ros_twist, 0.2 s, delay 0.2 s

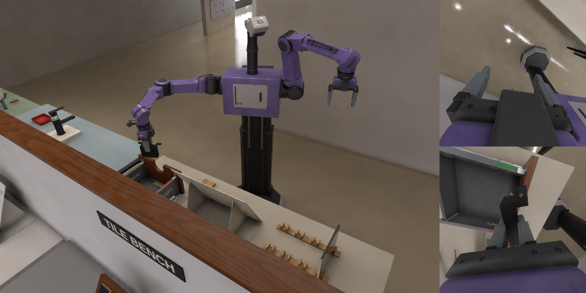R 536 -473 266, -1 0 -100, -100 -7 1, 25. L 346 465 498, 0 0 -100, 0 -100 0, 94. Base. Camera 1714 300 1157, -79 -25 -56, -26 96 -6

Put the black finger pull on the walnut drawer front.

right_twist: {linear: {x: 0.002, y: -0.001, z: -0.181}, angular: {x: 0.05, y: -0.01, z: -0.56}}
right_gripper: {position: 0.015}
left_twist: {linear: {x: 0.000, y: 0.000, z: 0.000}, angular: {x: 0.00, y: 0.00, z: 0.00}}
left_gripper: {position: 0.094}
cmd_vel: {linear: {x: 0.000, y: 0.000}, angular: {z: 0.00}}
